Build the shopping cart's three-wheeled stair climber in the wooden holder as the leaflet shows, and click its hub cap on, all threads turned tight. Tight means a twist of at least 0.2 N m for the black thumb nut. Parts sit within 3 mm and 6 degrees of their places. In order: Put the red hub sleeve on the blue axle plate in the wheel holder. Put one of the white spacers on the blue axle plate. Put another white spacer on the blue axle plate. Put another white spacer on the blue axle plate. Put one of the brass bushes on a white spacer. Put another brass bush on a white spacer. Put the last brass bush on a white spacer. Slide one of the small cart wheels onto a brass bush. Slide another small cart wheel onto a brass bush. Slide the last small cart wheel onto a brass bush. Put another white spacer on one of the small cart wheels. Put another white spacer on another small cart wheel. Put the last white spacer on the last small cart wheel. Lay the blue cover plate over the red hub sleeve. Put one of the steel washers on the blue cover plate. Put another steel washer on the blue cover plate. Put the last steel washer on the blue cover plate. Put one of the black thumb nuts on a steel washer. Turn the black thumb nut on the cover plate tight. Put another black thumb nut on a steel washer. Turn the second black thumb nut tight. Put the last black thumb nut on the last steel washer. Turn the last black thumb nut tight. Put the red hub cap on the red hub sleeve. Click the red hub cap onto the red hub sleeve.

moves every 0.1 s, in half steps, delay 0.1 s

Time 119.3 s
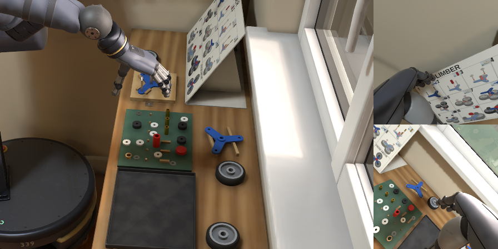C539 R488699527500600500597500523096t515488623i521606624m504606625r487607622l472604602e388634521 L527678662500600500403500477096t515512623i521394624m504394625r487393622l472396602e464686698

hold
R500496500 L500496500
R500488500e500490500 L500490500e500490500
R500478500e500476500 L500478500e500478500
R500468500e500466500 L498468500e500468500
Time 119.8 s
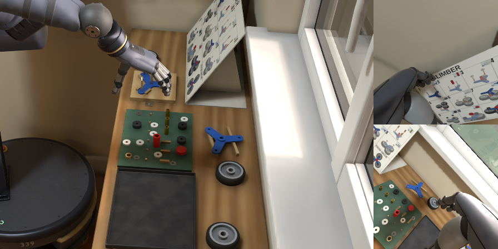C539 R488698527500600500597500523096t515488623i521606624m504606625r487607622l472604602e388633521 L527676662500600500403500477096t515512623i521394624m504394625r487393622l472396602e464685698

R498460500e500460500 L498458500e500460500
R498450500e498456502 L500450500e500452498
R500446500e498456502 L500448500e500450498
R500454500e500458500 L500454500e500454500
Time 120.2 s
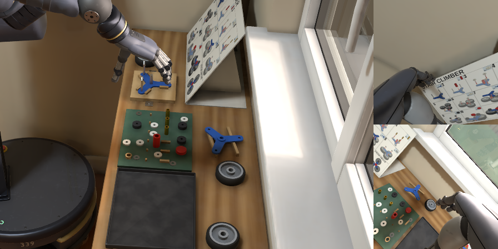C539 R488688527500600500597500523096t515488623i521606624m504606625r487607622l472604602e388625522 L527667662500600500403500477096t515512623i521394624m504394625r487393622l472396602e464676698

R500458502e500458500 L500458500e500458500
R500460502e500458500 L500458502e500460500
R500458500e500458500 L500458500e500458500
R500456500e500458500 L500456500e500458500
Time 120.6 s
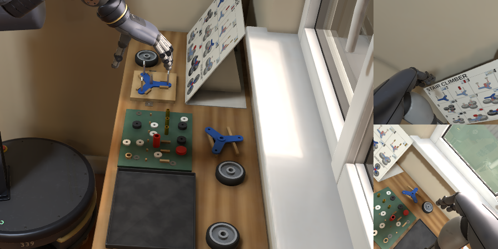C539 R488679527500600500597500523096t515488623i521606624m504606625r487607622l472604602e387616522 L527657662500600500403500477096t515512623i521394624m504394625r487393622l472396602e464667698

R500458500e500460500 L498460500e500460500
R498462500e500460500 L498462500e500462502
R498460500e500460500 L500460502e500460500
R500460500e500460500 L500460502e500460500
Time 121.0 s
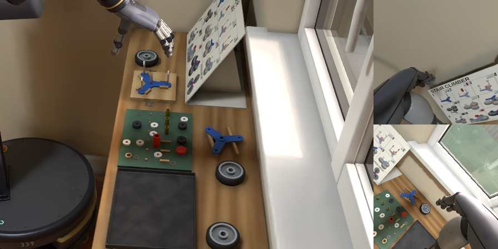C539 R488670527500600500597500523096t515488623i521606624m504606625r487607622l472604602e387607522 L527649662500600500403500477096t515512623i521394624m504394625r487393622l472396602e464658698

R500460500e500460500 L500460500e500460500
R500460500e500460500 L500460500e500460500
R500460500e500460500 L500460500e500460500
R500460500e500460500 L500462500e500462500
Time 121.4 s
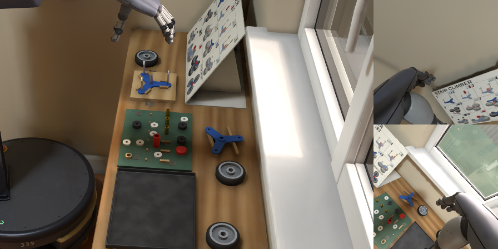C539 R488661527500600500597500523096t515488623i521606624m504606625r487607622l472604602e387598522 L527640662500600500403500477096t515512623i521394624m504394625r487393622l472396602e464649698

R500460502e500460500 L500460500e500462500
R500462502e500460498 L500462500e500462500
R500460500e500458498 L498460500e500460500
R500460500e500458500 L498462500e500460502
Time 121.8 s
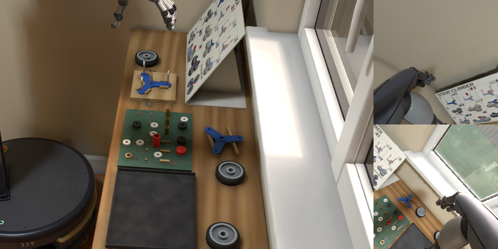C539 R488653527500600500597500523096t515488623i521606624m504606625r487607622l472604602e388590522 L527632662500600500403500477096t515512623i521394624m504394625r487393622l472396602e464641698

R498468500e500460500 L500466500e500466502
R498480500e502470498 L500478502e500476502
R500490500 L500490500
hold
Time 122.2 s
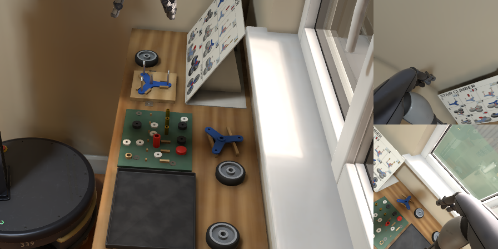C539 R488647527500600500597500523096t515488623i521606624m504606625r487607622l472604602e388581521 L527626662500600500403500477096t515512623i521394624m504394625r487393622l472396602e464634698

hold
hold
hold
L498498502
Ri499500500m500496500
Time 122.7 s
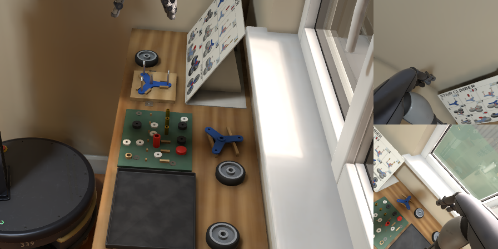C539 R488647527500600500597500523096t515488623i521606624m504606625r487607622l472604602e388581521 L527626662500600500403500477096t515512623i521394624m504394625r487393622l472396602e464634698

Ri497500500m500476497r500484501l500495502
Ri496500500m501450480r500456492l502471507
Ri495500500m502446456r502438465l506442491
Rm502467457r503454448l507442463
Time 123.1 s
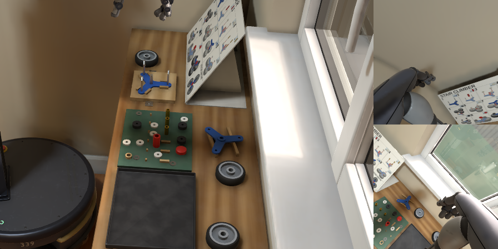C539 R488647527500600500597500523082t515488623i518605624m505566613r487573618l473584609e388581521 L527626662500600500403500477096t515512623i521394624m504394625r487393622l472396602e464634698

Rm501488475l505469455
Rr501497481l501494468
Rm500499495
Rr500500496l500500495
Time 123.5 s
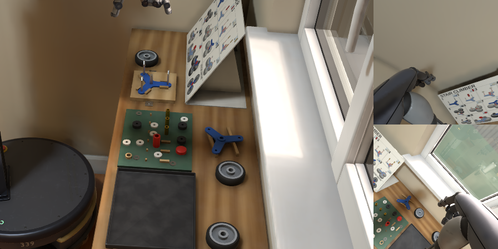C539 R488647527500600500597500523071t515488623i515605624m506543578r490540570l479539563e388581521 L527626662500600500403500477096t515512623i521394624m504394625r487393622l472396602e464634698

R503500504
R510502511502496498500r500500498
R519506522505492491500r500501499e513506490
R533508534510488486500e520506487
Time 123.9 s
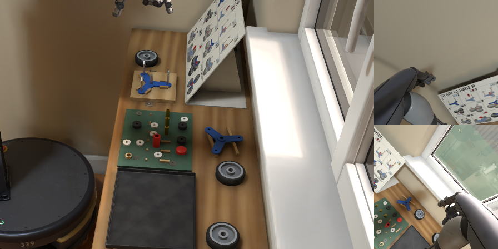C539 R489647529501600501597499525072t515488623i515605624m506544575r490540567l478539559e388581521 L527626663500600500403500477096t515512623i521394624m504394625r487393622l472396602e464634698

R544514544512486482500e532510483
R556516553515486478500e539516478
R561518560517486473500e547522475
R565522564518490471500e553530473
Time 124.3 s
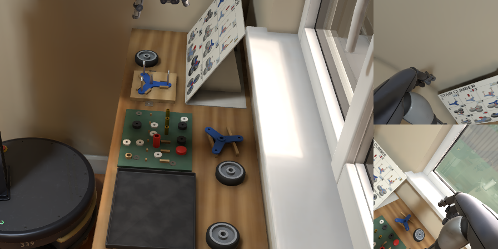C539 R500650539515598511592482534071t515488623i515605624m506544574r490540566l478539559e395583517 L527626662500600500403500477096t515512623i521394624m504394625r487393622l472396602e464634698

R569526559518496471500e556538470
R568534553516504472500e560544469
R564544542513512474500e560550469
R557558531509520481500e560558469
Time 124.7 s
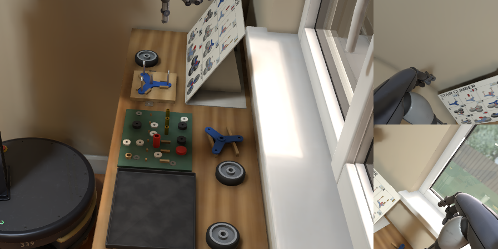C539 R515656551534591523586460531071t515488623i515605624m506544574r490541566l478539559e407590512 L527626662500600500403500477096t515512623i521394624m504394625r487393622l472396602e464634698

R545576516505528491500e559566472
R529594504500534502500e555574474
R512610496496538513500e552580479
R495618491495540521500e546584484
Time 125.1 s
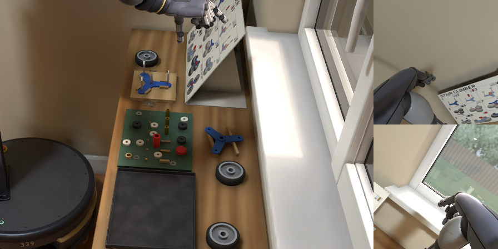C539 R524674554541589517589457512071t515488623i515605624m506544574r490541566l478539559e420604506 L527626662500600500403500477096t515512623i521394624m504394625r487393622l472396602e464634698

R488612486501546524500e541586486
R485600482507550521500
R477594483507552521500
R466592485505548524500
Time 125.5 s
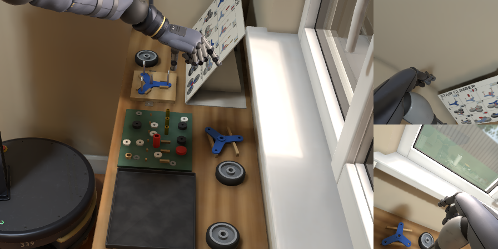C539 R521697550530595507594472479071t515488623i515605624m506544574r490541566l478539559e428622503 L527626662500600500403500477096t515512623i521394624m504394625r487393622l472396602e464633698

R458584488503544524500
R452578490501540522500
R449568495499536522500e505568505
R451556499499530520500e501564508
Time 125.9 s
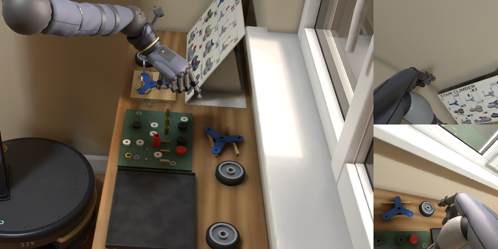C539 R511716548514599502586489450071t515488623i515605624m506544574r490541566l478539559e432639503 L527626662500600500403500477096t515512623i521394624m504394625r487393622l472396602e464633698

R456546500498526518500e499552506
R464536499498520514500e499540506
R472524500499514510500e499528506
R482514500499508508500
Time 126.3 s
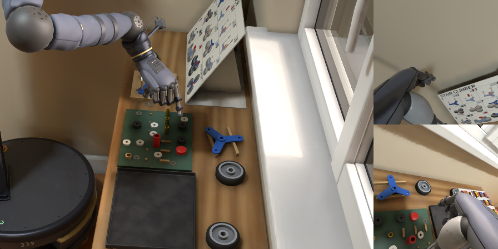C539 R502725547502600500576498435071t515488623i515605624m506544574r490541566l478539559e432650505 L527626662500600500403500477096t515512623i521394624m504394625r487393622l472396602e464634698

R492506501
hold
L500500500
hold
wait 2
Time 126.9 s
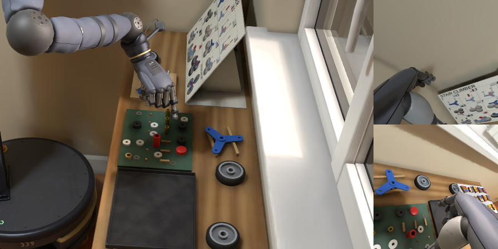C539 R500726547500600500575500434071t515488623i515605624m506544574r490541566l478539559e432652505 L527626662500600500403500477096t515512623i521394624m504394625r487393622l472396602e464633698

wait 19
R498522500t500507502i500487502
R498546500t500512502i500483502
R500566500t500511501i500485501
R502574500t500511500i500489500
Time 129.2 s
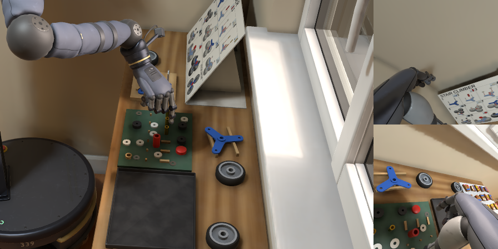C539 R500732548500600500575500434055t515497625i515591626m506544574r490541566l478539559e431655506 L527626662500600500403500477096t515512623i521394624m504394625r487393622l472396602e464633698

R500568502t500509500i500489500
R498552500t500510500i500489500
R498528500t500510500i500489500
Rt500509500i500495500
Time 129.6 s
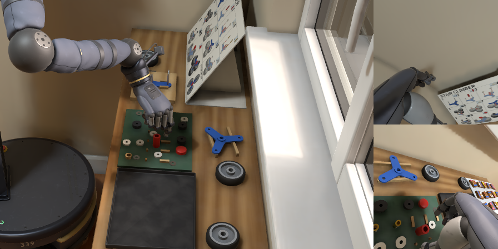C539 R500746547500600500575500434037t515509625i515578626m506544574r490541566l478539559e430665509 L527626662500600500403500477096t515512623i521394624m504394625r487393622l472396602e464633698

Rt500509500i500495500
Rt500509500
Rt500509498i501486497m500500499r500500499
Rt500502500i500499500m501500500r500499500
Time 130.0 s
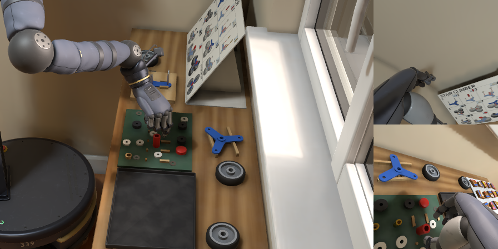C539 R500746548500600500575500434022t515520625i515571626m506544574r490541566l478539559e430666509 L527626662500600500403500477096t515512623i521394624m504394625r487393622l472396602e464633698

R500508502t500501500m500500501
R499526504m500500501
R497538505
R498536502r500501500
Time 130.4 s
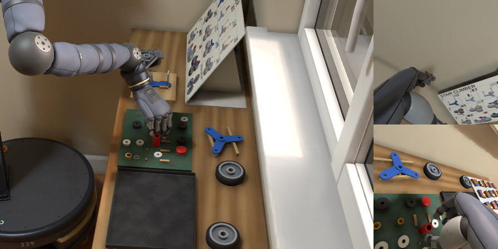C539 R500749548500600500575500434020t515522625i515571626m506543575r490540566l478539559e430668510 L527626662500600500403500477096t515512623i521394624m504394625r487393622l472396602e464633698

R500524500
hold
hold
hold
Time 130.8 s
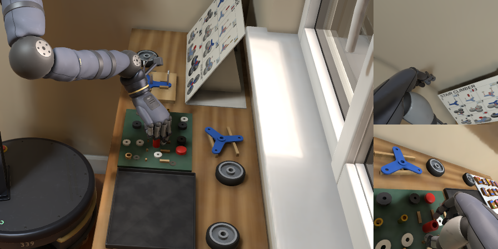C539 R500754548500600500575500434020t515522625i515571626m506543575r490540566l478539559e429672512 L527626662500600500403500477096t515512623i521394624m504394625r487393622l472396602e464633698

hold
Rt500505500i500495500
Ri500494500
Rt500505500i500494500
Rt500505500i500494500
Rt499505500i500494500
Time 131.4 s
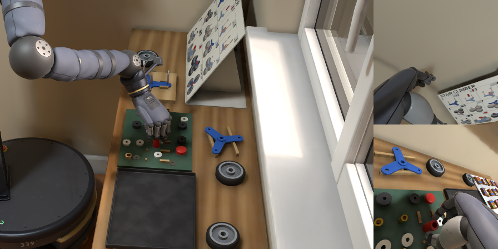C539 R500754548500600500575500434012t515527625i515566626m506543575r490540566l478539559e429672512 L527626662500600500403500477096t515512623i521394624m504394625r487393622l472396602e464633698

Rt499504500i500493500
Rt500502500
Rt501506498i501494498m500500499r500500499
Rt502512497i502489496m500500497r500500497l501501498
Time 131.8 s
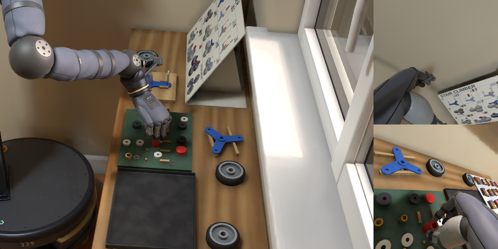C539 R500754548500600500575500434007t515530625i515560627m506543575r490540566l478539559e429672512 L527626662500600500403500477096t515512623i521394624m504394625r487393622l472396602e464633698

Rt502516495i503486494
R498498500m500500497r500500497l501501497
R500486500t501516495i502485495m500500497r500500497
R501474504500498500500m500500497l500500498
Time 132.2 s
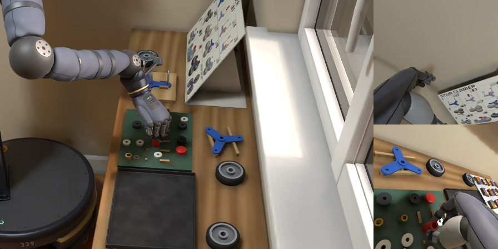C539 R500753548500600500575500434005t515531624i517559625m506544572r490541563l479540557e429672512 L527626662500600500403500477096t515512623i521394624m504394625r487393622l472396602e464633698

R498466527500490500500m500500497r500500497l500500498
R495464551500480500500
R494472572500470500500t502515496m500500497r500500497l500501498
R493482582500464500500e512514513
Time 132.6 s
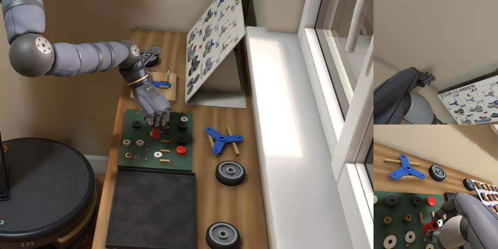C539 R500747553500600500580500440005t515532624i516560626m507544568r490540560l479540554e430670511 L527626662500600500403500477096t515512623i521394624m504394625r487393622l472396602e464633698

R492488586500464500500m500500497r499501497l500501498e514520516
R492488588502464500500
R492488588502462500500m500500497l500501498
R492488588500462500500
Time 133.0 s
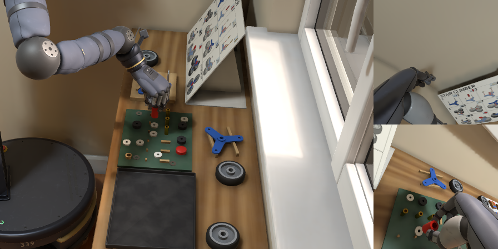C539 R498744571500600500593500463005t515531625i516559626m507544565r490541557l478541552e433674514 L527626662500600500403500477096t515512623i521394624m504394625r487393622l472396602e464633698

R494488586500464500500m500501498r500502499
R494488588500464500500
R494488588500464500500
R492488586502464500500e529522532
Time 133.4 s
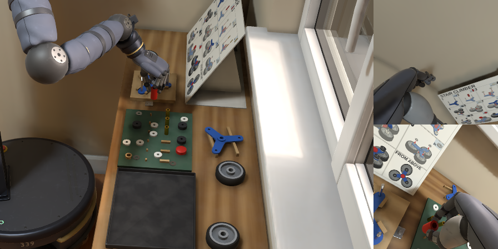C539 R497741590500600500599500489005t515531625i516560626m507545563r490543556l478542551e436681521 L527626662500600500403500477096t515512623i521394624m504394625r487393622l472396602e464633698

R491490584502464500500
R493492580500466500500
R495496563500474500500
R496500545500480500500
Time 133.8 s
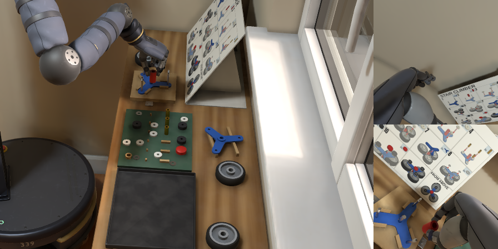C539 R495739608500600500599500516005t515531625i516560626m507545562r490543556l478542551e442686528 L527626662500600500403500477096t515512623i521394624m504394625r487393622l472396602e464633698

R496502541502482500500
R496504543502482500500
R498504529502488500500
R499502510
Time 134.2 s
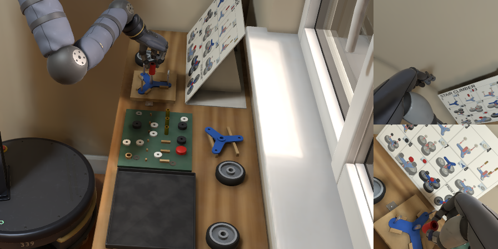C539 R494739618500600500595500530005t515531625i516560626m507545562r490543556l478542551e445689533 L527626662500600500403500477096t515512623i521394624m504394625r487393622l472396602e464633698

hold
hold
R498510502
R497520505
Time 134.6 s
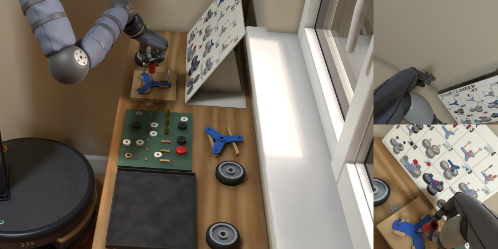C539 R494740619500600501595499531005t515531625i516560626m507545562r490543556l478542551e445689534 L527626662500600500403500477096t515512623i521394624m504394625r487393622l472396602e464633698

R497522505
R500520502
R500526500
R500534498
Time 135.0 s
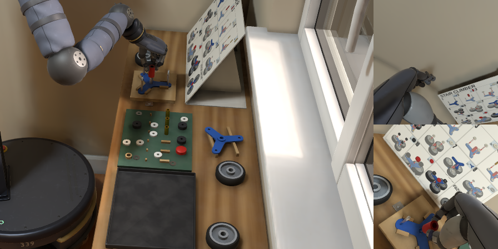C539 R494745620500600501595499531005t515531625i516560626m507545562r490543556l478542551e444691535 L527626662500600500403500477096t515512623i521394624m504394625r487393622l472396602e464633698

R498530498
R498522500
hold
hold
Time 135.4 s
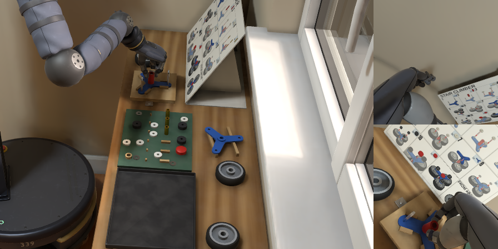C539 R494751620500600501595500531005t515531625i516560626m507545562r490543556l478542551e442693536 L527626662500600500403500477096t515512623i521394624m504394625r487393622l472396602e464633698

R500500500
R500500500
Rt502512496i502489496e506494499
Rt501504499i501496499
Rt500499500i500501500
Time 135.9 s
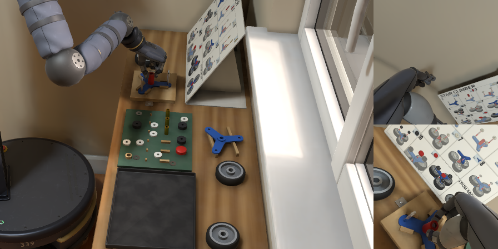C539 R494751620500600501595499531006t515531624i516560626m507545562r490543556l478542551e443692536 L527626662500600500403500477096t515512623i521394624m504394625r487393622l472396602e464633698

Rt500498500i500502500
Rt499497500i499503500
Rt500496500i499504500
Rt500494500i499508500m500499505r500498504l500498504
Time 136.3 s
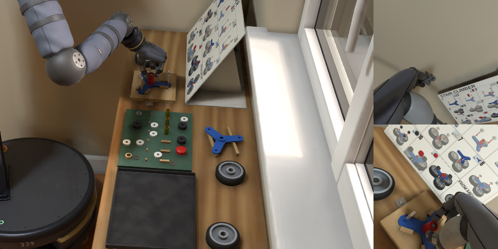C539 R494751620500600501595499531010t515528625i515563626m507545562r490543556l478542551e443692536 L527626662500600500403500477096t515512623i521394624m504394625r487393622l472396602e464633698

Rt500496500m500499504r500499504l500499503
Ri500504500m500499508r500498507l501498505
Rm500500505l500500503
Rr500500503l500500503
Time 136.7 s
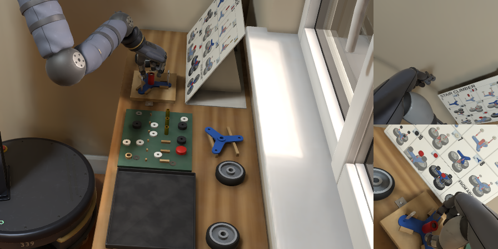C539 R494751620500600501595499531017t515524625i515570626m507543569r490541562l478540555e443692536 L527626662500600500403500477096t515512623i521394624m504394625r487393622l472396602e464633698

Rm499500502r500500502l500500502
R500498500m499500502r500500502
R500486500t500501500i500499499m500500502l501500501
R500474500m500500502r500500502l501500501
R500468500m500500502r500500501
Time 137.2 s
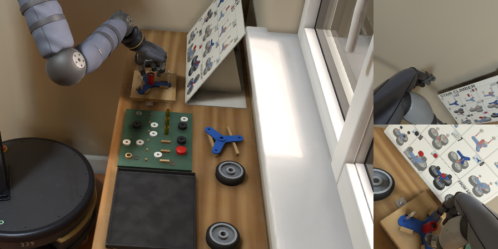C539 R494749620500600501595499531018t515524625i515570626m506543572r490540565l478540558e443692535 L527626662500600500403500477096t515512623i521394624m504394625r487393622l472396602e464633698

R500470500l500499501
R500482500
R500494500
hold
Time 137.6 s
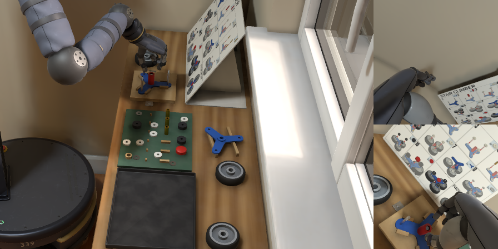C539 R494744620500600501595499531017t515525625i515569625m506543574r490540566l479539559e444690535 L527626662500600500403500477096t515512623i521394624m504394625r487393622l472396602e464633698

hold
Rt500499500i500502501
Rt500491501i500511502
Rt500478501i500523501
Rt500469499i500529498
Rt500473497i500524496
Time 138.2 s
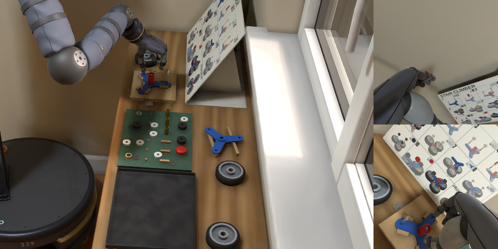C539 R494744620500600501595499531032t515515626i515582627m506543574r490540566l478539559e444690535 L527626662500600500403500477096t515512623i521394624m504394625r487393622l472396602e464633698

Ri500513497
hold
hold
hold
